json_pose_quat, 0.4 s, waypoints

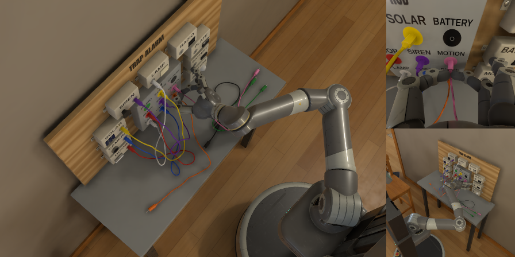R 740 93 151, 92 10 -39, 11 -99 0, 0, tips 0 -13 158, 30 95 176, 0 11 161, -30 95 176. Base. Camera 234 574 1490, 26 -28 -92, -70 -71 3
{"arm": {"position": [0.740, 0.093, 0.151], "rotation": [0.032, -0.832, -0.045, -0.552], "gripper": 0.000, "thumb": [0.000, -0.013, 0.158], "index": [0.030, 0.095, 0.176], "middle": [0.000, 0.011, 0.161], "ring": [-0.030, 0.095, 0.176]}, "base": [0.000, 0.000, 0.000]}

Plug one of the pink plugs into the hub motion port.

{"arm": {"position": [0.739, 0.094, 0.149], "rotation": [0.031, -0.834, -0.044, -0.549], "gripper": 0.020, "thumb": [0.000, -0.022, 0.158], "index": [0.030, 0.124, 0.157], "middle": [0.000, 0.021, 0.160], "ring": [-0.030, 0.122, 0.159]}}
